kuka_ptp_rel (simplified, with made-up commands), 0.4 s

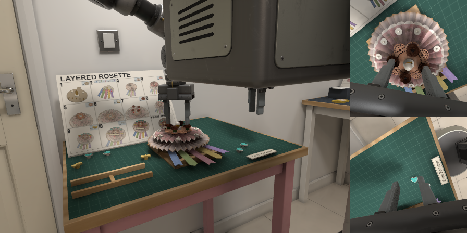R joints 101 37 -116 135 -70 -7 109, 376 -246 123, 1 0 -100, -97 23 -1, 38. L joints 99 -4 -117 91 -62 8 -39, 481 -4 100, 1 0 -100, -70 -72 0, 56. Torso joints 756. Base. Camera -167 301 279, 89 -41 -22, -43 -90 -5

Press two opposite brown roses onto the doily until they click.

R: PTP_REL {A1 0.07, A2 0.00, A3 0.02, A4 0.13, A5 -0.02, A6 0.01, A7 0.12}
L: PTP_REL {A1 0.81, A2 0.24, A3 0.56, A4 0.67, A5 -0.45, A6 0.48, A7 0.36}
L: GRIP(55.7)
